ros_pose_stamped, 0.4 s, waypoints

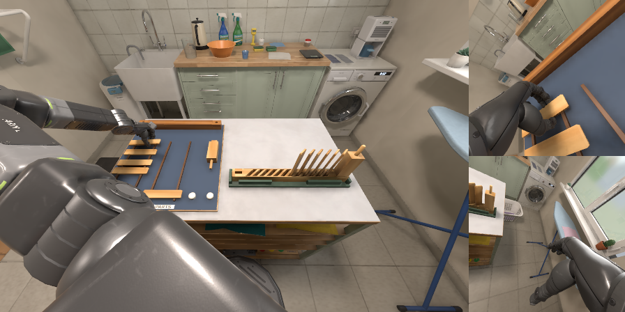R 315 -437 1194, 0 0 -100, 100 0 0, 96, tips 15 -12 123, 21 106 124, 4 106 125, -13 107 122, -28 104 102. L 271 717 883, -5 9 -99, -79 -62 -1, 27, tips 15 -26 124, 24 -67 125, 7 -68 125, -10 -40 61, -21 -39 56. Base. Head 36 48. Camera 63 48 1411, 53 39 -75, 59 -81 -1
right_pose: {position: {x: 0.3154, y: -0.4375, z: 1.1939}, orientation: {x: 0.707, y: 0.707, z: 0.000, w: 0.000}}
right_gripper: {position: 0.0960}
right_thumb: {thumb_x: 0.0150, thumb_y: -0.0121, thumb_z: 0.1231}
right_index: {index_x: 0.0211, index_y: 0.1057, index_z: 0.1242}
right_middle: {middle_x: 0.0040, middle_y: 0.1063, middle_z: 0.1253}
right_ring: {ring_x: -0.0125, ring_y: 0.1067, ring_z: 0.1216}
right_little: {little_x: -0.0281, little_y: 0.1044, little_z: 0.1022}
left_pose: {position: {x: 0.2706, y: 0.7174, z: 0.8829}, orientation: {x: -0.898, y: 0.437, z: 0.043, w: 0.028}}
left_gripper: {position: 0.0265}
left_thumb: {thumb_x: 0.0153, thumb_y: -0.0259, thumb_z: 0.1244}
left_index: {index_x: 0.0241, index_y: -0.0674, index_z: 0.1254}
left_middle: {middle_x: 0.0067, middle_y: -0.0675, middle_z: 0.1255}
left_ring: {ring_x: -0.0095, ring_y: -0.0402, ring_z: 0.0614}
left_little: {little_x: -0.0207, little_y: -0.0392, little_z: 0.0557}
base: {forward: 0.0000, left: 0.0000, turn_left: 0.000}
head: {pan: 0.627, tilt: 0.837}

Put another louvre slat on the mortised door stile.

right_pose: {position: {x: 0.3158, y: -0.4381, z: 1.1936}, orientation: {x: 0.707, y: 0.707, z: 0.000, w: 0.000}}
right_thumb: {thumb_x: 0.0149, thumb_y: -0.0120, thumb_z: 0.1231}
left_pose: {position: {x: 0.2967, y: 0.6503, z: 0.9236}, orientation: {x: -0.878, y: 0.476, z: -0.022, w: -0.048}}
left_gripper: {position: 0.0121}
left_thumb: {thumb_x: 0.0173, thumb_y: -0.0496, thumb_z: 0.1174}
left_index: {index_x: 0.0227, index_y: -0.0565, index_z: 0.1219}
left_middle: {middle_x: 0.0060, middle_y: -0.0557, middle_z: 0.1214}
left_ring: {ring_x: -0.0095, ring_y: -0.0412, ring_z: 0.0569}
left_little: {little_x: -0.0207, little_y: -0.0397, little_z: 0.0527}
base: {forward: -0.0009, left: -0.0002, turn_left: 0.000}
head: {pan: 0.645, tilt: 0.837}
